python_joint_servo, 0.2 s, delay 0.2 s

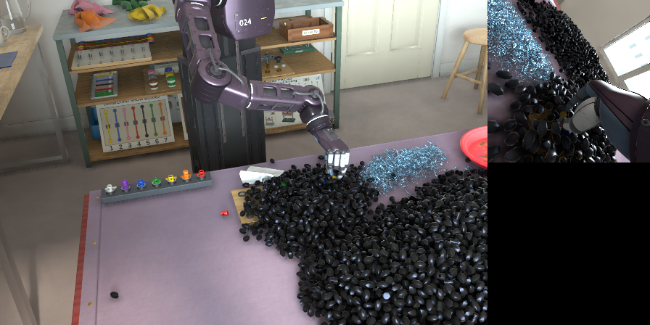R joints 57 22 -96 92 9 -73 79, 519 -26 38, 16 -19 -97, 98 14 13, 7, tips 13 26 105, 13 53 105, 6 37 62, -8 34 56, -18 33 50. Torso joints 664. Base. Camera 1402 -781 733, -76 42 -49, 52 85 -7
arm.servo_j([0.987, 0.383, -1.678, 1.606, 0.157, -1.282, 1.382])
arm.gripper.move(0.007)
arm.move_thumb(0.013, 0.026, 0.105)
arm.move_index(0.013, 0.053, 0.105)
arm.move_middle(0.006, 0.037, 0.062)
arm.move_ring(-0.008, 0.034, 0.056)
arm.move_little(-0.018, 0.033, 0.050)
torso.move(0.664)
base.move(0.000, 0.000, 0.000)

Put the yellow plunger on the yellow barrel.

arm.servo_j([0.979, 0.381, -1.679, 1.593, 0.150, -1.271, 1.385])
arm.gripper.move(0.008)
arm.move_thumb(0.013, 0.024, 0.104)
arm.move_middle(0.005, 0.037, 0.062)
arm.move_little(-0.018, 0.033, 0.049)
